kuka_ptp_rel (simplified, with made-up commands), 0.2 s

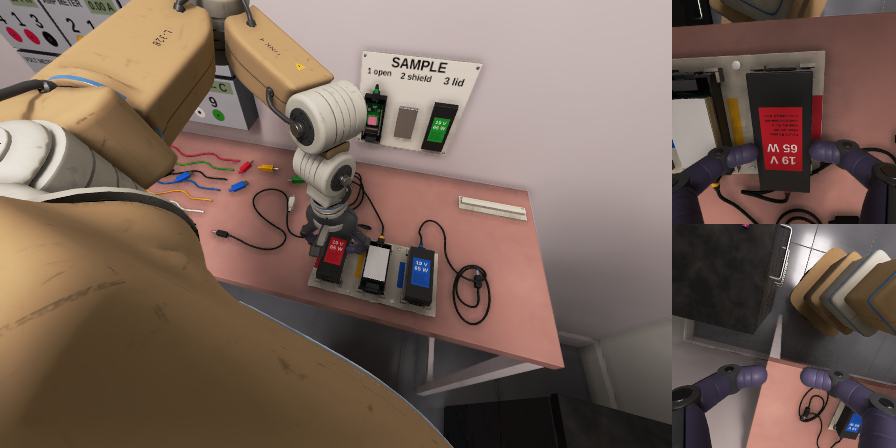R joints 135 36 -112 132 -70 30 55, 290 -235 206, 0 0 -100, -64 77 0, 27, tips 0 -22 130, 0 21 130. L joints 101 38 -116 134 -69 -11 120, 284 242 37, 7 -3 -100, -45 89 -6, 43, tips 0 29 131, 0 -30 131. Torso joints 602. Base. Head 42 54. Camera 70 49 525, 43 39 -81, 67 -74 0

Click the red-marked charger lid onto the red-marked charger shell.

R: GRIP(26.8)
L: PTP_REL {A1 -0.28, A2 -0.02, A3 -0.08, A4 -0.17, A5 0.08, A6 -0.28, A7 -0.16}
L: GRIP(28.0)
L: SET_thumb({thumb_x 0.0, thumb_y 12.3, thumb_z 5.5})
L: SET_index({index_x 0.0, index_y -20.6, index_z 11.0})
